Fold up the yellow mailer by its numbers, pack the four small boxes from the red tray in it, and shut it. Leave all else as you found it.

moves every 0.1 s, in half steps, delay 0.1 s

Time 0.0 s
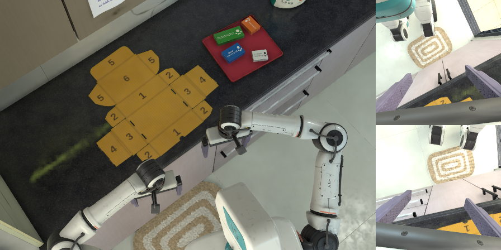C567 R531882387500600500404500473128e604825376 L475870342500600500404500473128e418817295

hold
R500496500 L500496500
R500484500e500484500 L500484500e500484500
R500470500e500468500 L500470500e500468500
R500456500e500458500 L500458500e500458500
R500448500e499454499 L500450500e501456501
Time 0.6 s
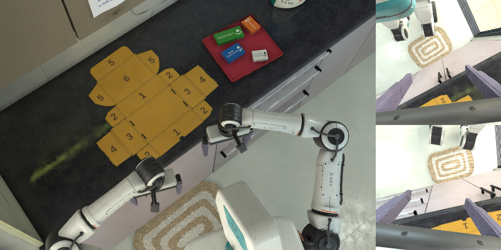C567 R531876387500600500404500473128e604819376 L475864342500600500404500473128e418811295

R500450500e499454499 L500450500e501456501
R500456500e500458500 L500454500e500456500
R500458500e500458500 L500456500e500456500
R500460500e500458500 L500460500e500458500
R500460500e500460500 L500462500e500460500
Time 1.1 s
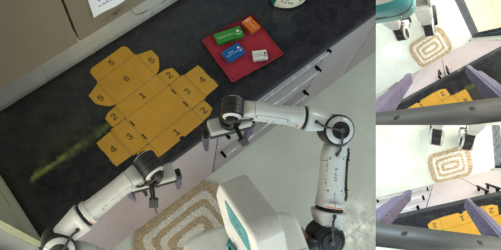C567 R531863387500600500404500474128e604807376 L475851342500600500404500473128e418799295

R500460500e500460500 L500462500e500460500
R500460500e500460500 L500460500e500460500
R500466500e501462501 L500464500e500462500
R500478500e501470501 L500476500e497468500
hold
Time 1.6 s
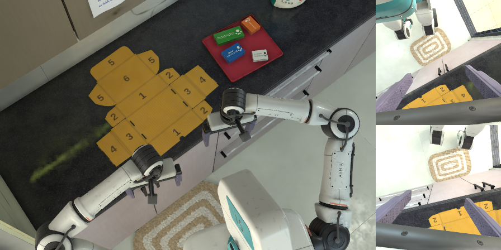C567 R531853387500600500404500473128e604797376 L475841342500600500404500473128e418788295

hold
hold
hold
hold
B501500498
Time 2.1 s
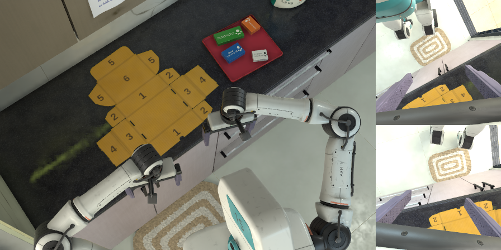C567 R531853387500600500404500474128e604796376 L475841342500600500404500473128e418788295

B506500491
B515500479
B525499465
R502502504 L500502506 B534498453
B541498443
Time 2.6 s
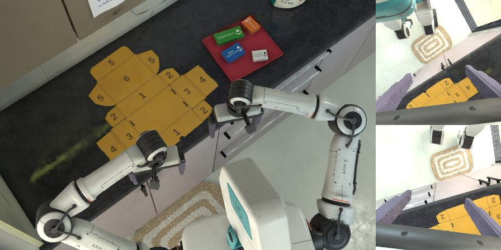C567 R540853398500600500401500483128e612796379 L479841358500600500401500483128e418788317

L503500503 B546498435
R501500501 B550497429
B552496426
R503500500 B552496426
B550497429
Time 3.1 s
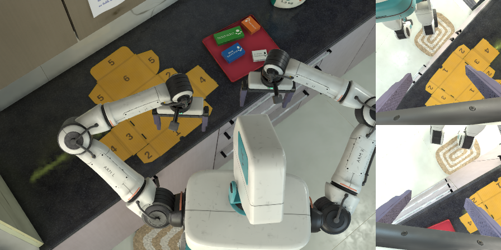C567 R568853421500600500401500510128e633796384 L500841400500600500400500510128e430788376

B546497434
B541497441
B535498450
B527499461
B518500474
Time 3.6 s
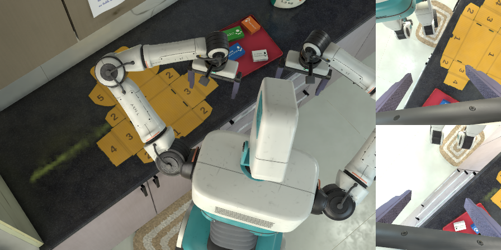C567 R595853434500600500405500531128e650796384 L523841427500600500405500531128e449788418

R496498499 L497498497 B508500488
L496498496 B501500501
B499500511
B500500519
L500502503 B500500528
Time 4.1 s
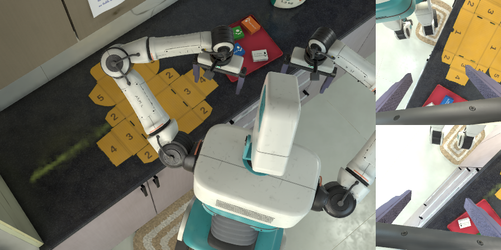C567 R594853436500600500405500530128e650796387 L522841428500600500405500530128e449788419

R499502501 B500500536
R497500500 B501500544
L499500499 B501500552
B500500559
B500500564
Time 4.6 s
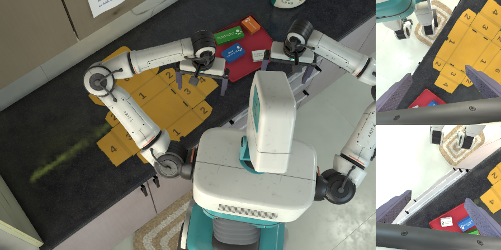C567 R575853443500600500401500512128e639796405 L506841423500600500401500512128e436788401

R499498499 L499498499 B500500569
B500500573
B500500577
L499500499 B500500579
B500500581
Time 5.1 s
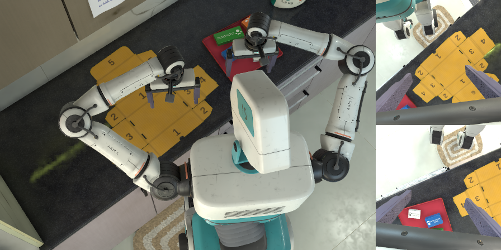C567 R544853448500600500401500484128e616796429 L484841409500600500401500484128e422788368

B501500581
B501500580
B500500578
R500500500 B500500576
B500500572
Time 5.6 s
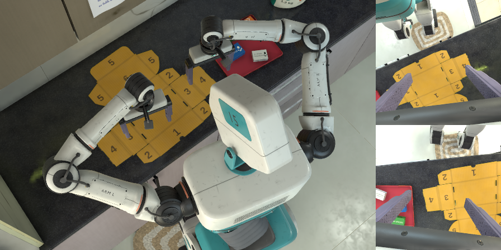C567 R511853443500600500411500455128e585796446 L465841387500600500411500455128e419788330

B500500567
B500500562
B500500556
B500500548
L501500501 B500500540
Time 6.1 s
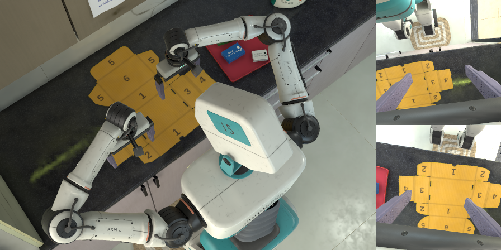C567 R488853433500600500423500436128e560796453 L456841368500600500423500436128e424788302

R501500501 B500500533
B500500524
B500500515
R501500501 L500500503 B500500506
hold
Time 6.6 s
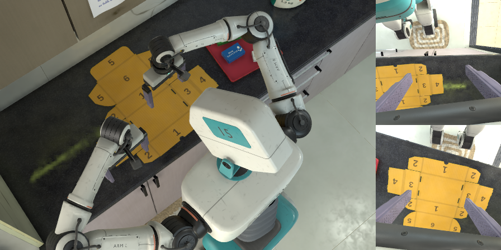C567 R481853428500600500428500430128e551796454 L454841361500600500429500430128e427788292

hold
hold
hold
R508518494500522503460 L502516521500474497460
R515536487500546503460 L506532544501448493460
R519546485500560503460 L507542562501430490460e501490542
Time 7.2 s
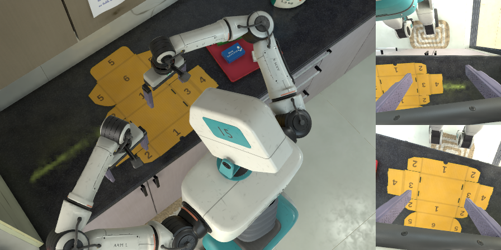C567 R482856427499600500421499439128e553797455 L454844365502600500438501421128e427788296

R521550484499564504500 L508548571500418489500e504486548
R522550482500566506460 L508552573500412489460e504490551
R522550482499566504460 L509552575502412489460e504494548
R521550481499566504468 L508552573502412489460e506496547
R521552481499568504500 L508550573502412489460e509496549
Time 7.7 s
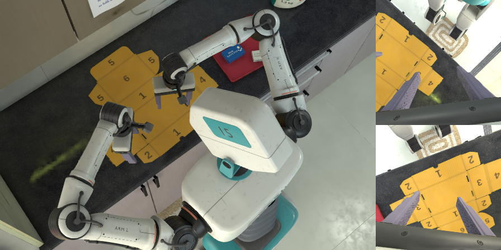C567 R488869423496600502400496496088e557798457 L457857384511599504513503401088e428785310

R522550482500568506500 L508550573497414489460e512496558
R522550482502568504500 L509550572491414486460e513500568
R521552484500568503500 L509548569485414483460e515508575
R517554485499564504500 L508546568480416481478e515516577
R515560487499554504500 L506546566478418479500e515524577
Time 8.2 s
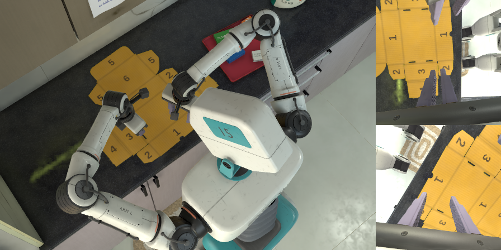C567 R494884418494600506418492556056e556798457 L459871403518598506581488442000e432787330

R514568488500542503500 L506546566478418479500e515530572
R511570491499524501500 L508546565478418479500
R507564496 L508546565477418478500
R504540498 L508548565475418480500e503560552
R500512500500500500500 L507552559477422481500
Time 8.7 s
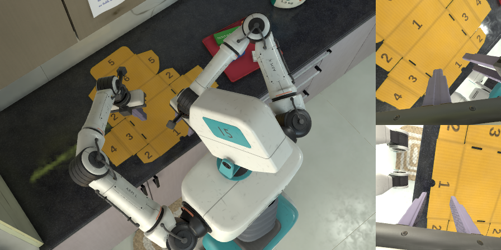C567 R497901415494600507435491575056e551804458 L461884421535594504592465520000e436799348

L506568547485440486500e497562533
R500498500 L504580531491462492500e492566523
L502576516
L499562504500496500500
R500500500 L500546500
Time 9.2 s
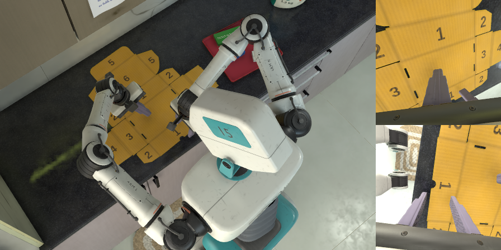C567 R497902416494600507435491575056e551804458 L462902430542591508573461557000e435814355

L500536500
L500532500500500500500
hold
hold
hold
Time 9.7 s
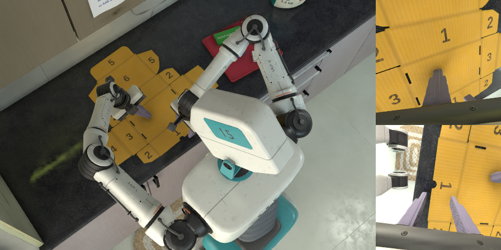C567 R497902415494600507435490575056e551804458 L462905430542590510572461557000e435815355

hold
hold
R496502504
R496502507 L500532500
R497502506500500500500
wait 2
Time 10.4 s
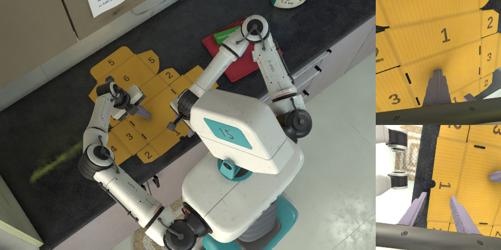C567 R497902416494600508435490575056e551804458 L462905430542590510572461557000e435815355

R496510504
R495518506
R495520506e493504499 L500534500
R495520506
R493512507
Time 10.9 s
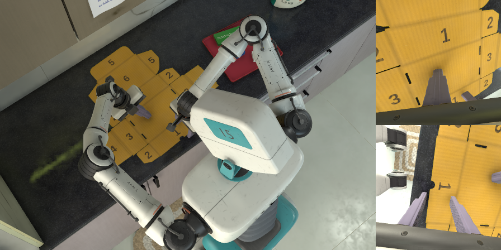C567 R496905416494599508435490575056e550806457 L462905430542590510572461557000e435815355

R492506512
R486504517
R482504522
R485500519
R486496517
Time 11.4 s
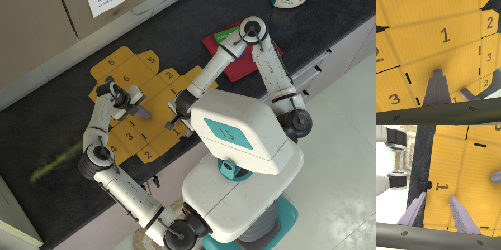C567 R495905417495600506434492575058e550807458 L462905430542590510572461557000e435815355

R486490515
R486484515
R485478516
R484474517
R479470522
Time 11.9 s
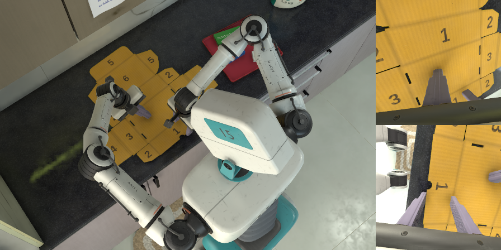C567 R495902418496600506434492575058e551805458 L462905430542590510572461557000e435815355

R475468523
R471468528
R468472531
R467478535
R467484535
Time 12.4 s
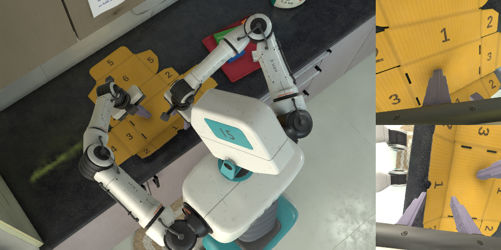C567 R492893422496600506434493575058e553802457 L462905431541590510572461557000e435815355

R467490535
R470494532
R482488519 L501530499
R497482500e507480493 L501526499
R522494474e511478494 L501522499
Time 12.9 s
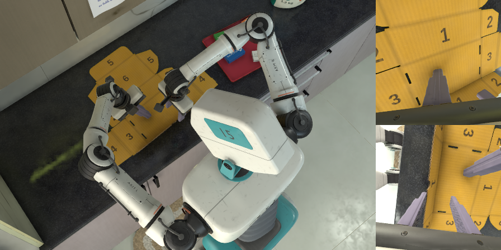C567 R487888426495600507434492575056e554800457 L462905431542590510572461557000e435815355

R541516454 L501518499
R540538455
R529546467
R516532483
hold
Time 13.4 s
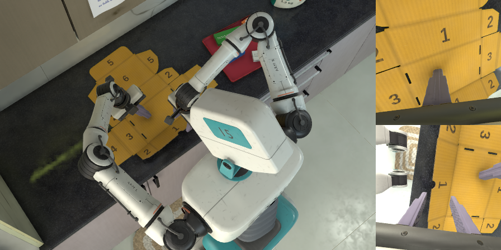C567 R496895416494599508435490575056e553800457 L462905431542590510572461557000e435815355

R499502501
hold
R497506503
R492528512
R486548520500498500500
R486542520
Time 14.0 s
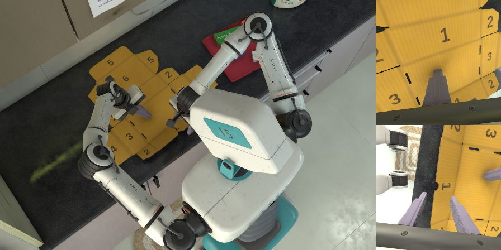C567 R495899417494600508435490575056e552804457 L462905431541591510572461557000e435815355

R486518517
R485492519
R482476522
R477472528
R474476530
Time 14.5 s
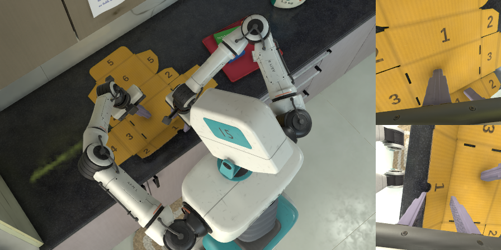C567 R492899422494600507434491575057e552804458 L462905431541591510572461557000e435815355

R473482532e498492496
R471490533e497494497
R470500535
R474508530500500500473
R486512517493500493500
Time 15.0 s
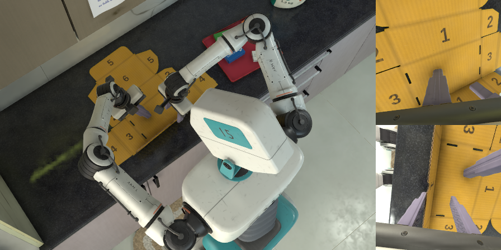C567 R485895429494600507434491575057e552804458 L462905431541591510572461557000e435815355

R499510501487500488460
R507508493491500492460
R510504490499500499460
R510504490501500501477
R507504493
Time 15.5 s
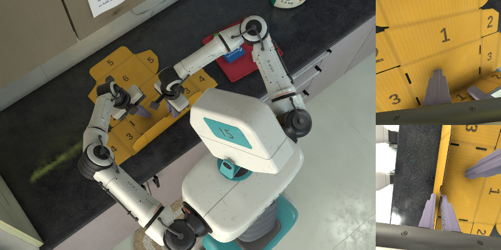C567 R488896426501600499433501574004e551806458 L462905431541591510572461557000e435815355

R500504500500502503500
R501504499
hold
hold
hold
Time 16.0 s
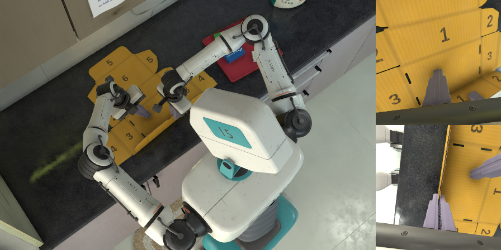C567 R488896426500600501433500574002e551805458 L462905431541591510572461557000e435815355

R500502500 L497498503
L488480513501498501500
R500500500 L458476548510496510500
L433484577517496516500
L430502580519496518500
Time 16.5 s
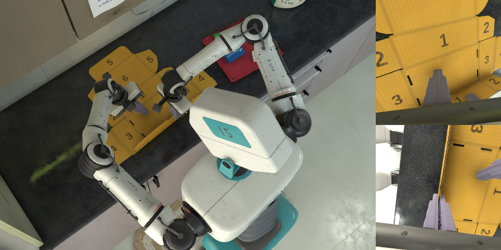C567 R488896426500600500433500575002e552805458 L456901438537592515573462557000e437816358

L438514568517496516500
L462524541512496511500
R500500500 L486528517
R499484501499500499500 L496520504501500501500
R496466504494500497500
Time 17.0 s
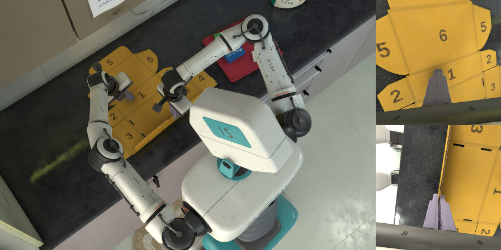C567 R488895426500600501434500575002e552805458 L445905449528593525575463555000e440822362

R490446510491500495500
R484432517491500495500
R475424529491500495500
R464424541493502493500e483478484
R455428551493502493500
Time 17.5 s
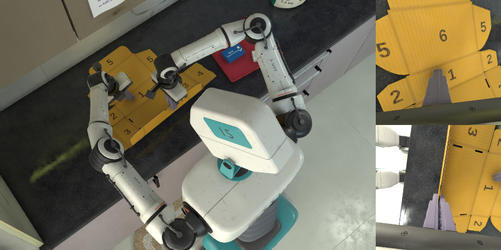C567 R484878430507599493433510574002e550801456 L445905450528593525575463555000e441822362

R446438557494502495500
R445454561494502495500
R445468561496502496500
R452482551497502497500
R464492538499502499500
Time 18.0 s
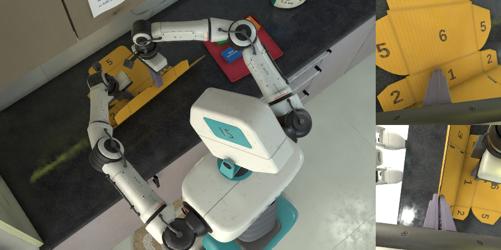C567 R472864445514598485434521572002e535803448 L445905450528593525575463555000e440822362

hold
R499504501
R519510477506504505500
R537520458507502507500
R549534445509502508500e572480535
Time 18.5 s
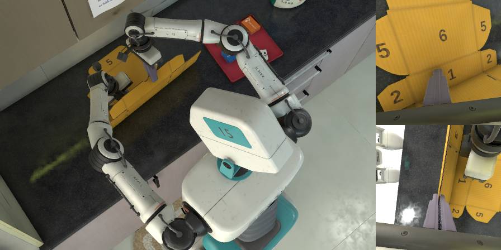C567 R472865444513598486434519573002e540802451 L445905450528593525575463555000e440822362

R552548439507502507500e564486528
R548560443507502507500
R541568451506502505500 L499508499500502500500
R533572462506500505500 L500474492509510503500
R525574471504500504500 L499434480519520504500e462434447
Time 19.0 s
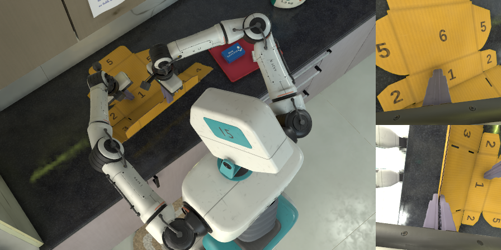C567 R485880430504600495434506575002e552801457 L445904450528592525576462554000e439820360

R518566478504500504500 L485410464527526503500
R512558484504500504500 L467418447527530503500
R497542477503498503500 L447442436526530502500
R483526468501496501500 L431464430524528504540
R473512461500494500500 L423480424524528504540
